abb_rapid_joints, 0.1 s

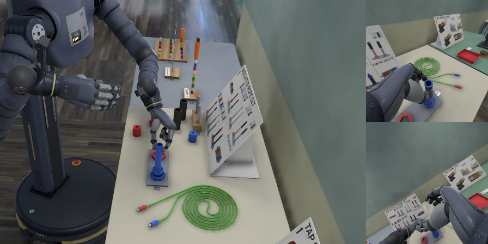R joints 10 49 40 113 -84 81 -131, 456 -378 452, 25 89 -39, 97 -25 5, 49, tips 15 15 124, 21 79 126, 4 79 125, -12 80 122, -27 82 110. L joints 48 -1 -67 80 15 -58 84, 554 -206 144, 2 -57 -82, -100 1 -3, 8, tips 15 -32 124, 15 -66 125, 6 -45 63, -10 -42 56, -22 -41 51. Torso joints 724. Base. Camera 930 -1209 1024, -23 78 -58, 93 34 9
T_ROB_R: MoveAbsJ [10.0,49.1,40.3,112.8,-84.5,80.7,-131.0], vmax, fine, tool0;
T_ROB_R: g_MoveTo 49.4;
T_ROB_R: Set_thumb [14.9,14.6,124.3];
T_ROB_R: Set_index [21.0,78.8,125.5];
T_ROB_R: Set_middle [4.1,79.2,125.2];
T_ROB_R: Set_ring [-12.4,79.9,121.7];
T_ROB_R: Set_little [-27.3,81.8,109.6];
T_ROB_L: MoveAbsJ [47.9,-1.5,-67.1,80.4,15.2,-58.4,84.4], vmax, fine, tool0;
T_ROB_L: g_MoveTo 8.1;
T_ROB_L: Set_thumb [15.3,-32.5,124.4];
T_ROB_L: Set_index [15.2,-65.8,125.2];
T_ROB_L: Set_middle [6.4,-45.4,62.5];
T_ROB_L: Set_ring [-9.7,-42.1,56.2];
T_ROB_L: Set_little [-21.8,-41.3,51.3];
Set_torso [724.0];
Set_base [0.0,0.0,0.0];

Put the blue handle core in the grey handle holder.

T_ROB_R: MoveAbsJ [10.1,49.1,40.3,112.8,-84.5,80.7,-130.9], vmax, fine, tool0;
T_ROB_R: g_MoveTo 49.9;
T_ROB_R: Set_thumb [15.1,14.4,124.3];
T_ROB_R: Set_middle [4.1,79.0,125.1];
T_ROB_R: Set_ring [-12.4,79.7,121.7];
T_ROB_L: MoveAbsJ [49.1,-1.0,-69.5,80.0,15.4,-57.7,87.1], vmax, fine, tool0;
T_ROB_L: g_MoveTo 0.0;
T_ROB_L: Set_thumb [16.5,-43.9,120.6];
T_ROB_L: Set_index [17.3,-53.9,121.6];
T_ROB_L: Set_middle [6.4,-45.0,62.9];
T_ROB_L: Set_ring [-9.8,-41.9,56.4];
T_ROB_L: Set_little [-21.4,-41.1,51.9];
Set_base [0.2,0.0,0.0];
